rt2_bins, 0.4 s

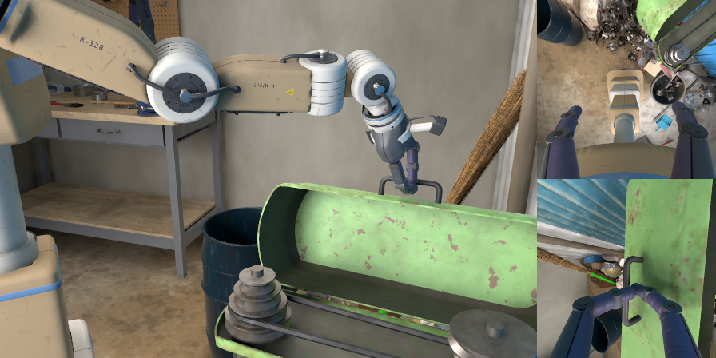R 680 -289 1085, 58 15 -80, -65 -51 -57, 0, tips 0 4 134, 0 13 146. L 281 -25 1305, 0 0 -100, 0 -100 0, 126, tips 0 75 146, 0 -74 147. Camera 104 -938 1366, 39 86 -32, 91 -42 -2

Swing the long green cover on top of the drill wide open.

0 121 126 140 128 128 128 178 128 114 130 128 131 129 129 128 128 128 129 128 0 128 128 128 128 128 128
